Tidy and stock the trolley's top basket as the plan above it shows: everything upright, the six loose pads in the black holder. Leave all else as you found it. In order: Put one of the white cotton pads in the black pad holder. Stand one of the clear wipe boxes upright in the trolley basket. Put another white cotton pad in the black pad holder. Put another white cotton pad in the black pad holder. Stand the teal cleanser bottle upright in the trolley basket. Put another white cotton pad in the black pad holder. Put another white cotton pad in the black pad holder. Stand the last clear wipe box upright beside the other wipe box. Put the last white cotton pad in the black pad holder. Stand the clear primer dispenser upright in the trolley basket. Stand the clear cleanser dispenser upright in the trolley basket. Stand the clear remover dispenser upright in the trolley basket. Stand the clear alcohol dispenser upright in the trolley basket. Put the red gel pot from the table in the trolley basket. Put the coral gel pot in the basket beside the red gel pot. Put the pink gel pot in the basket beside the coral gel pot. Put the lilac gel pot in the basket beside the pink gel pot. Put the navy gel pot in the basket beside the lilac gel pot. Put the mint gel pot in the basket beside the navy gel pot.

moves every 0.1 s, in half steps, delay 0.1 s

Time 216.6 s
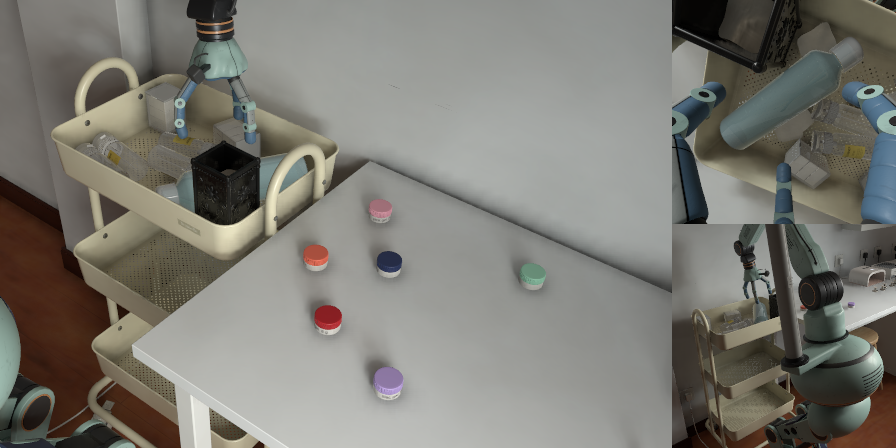C539 R465677533508598481430519569119t500433647i559534647m442534647e414566490

R498526513496514494500
R497524510498514495500
R497526510498514495500
R498528508495514496500
R498528508495514496500
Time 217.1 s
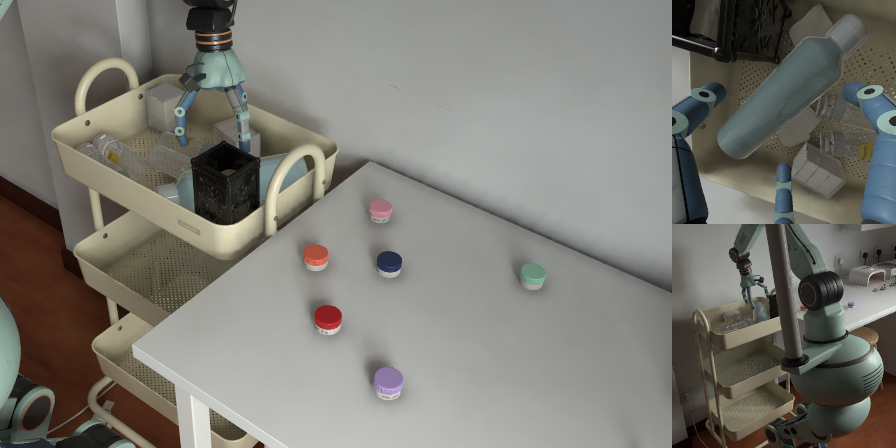C539 R464684536510597477441524577119t500433647i559534647m442534647e416571495

R498526508496512494500
R499528506496512494500
R500528504498514495500
R501528503499514493500
R499528502497512492500
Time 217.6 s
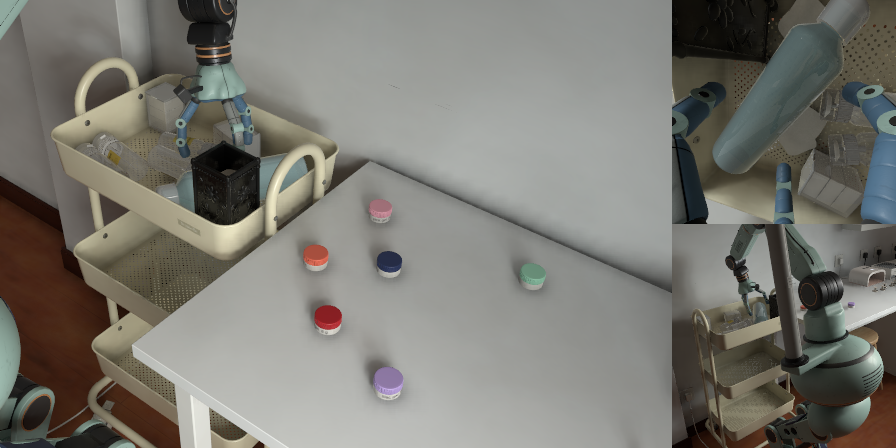C539 R464691538511595472453530583119t500433647i559534647m442534647e417577500

R499528502496512494500
R499522502497510496500
R500514500499506497500
R500506500499504497500
hold
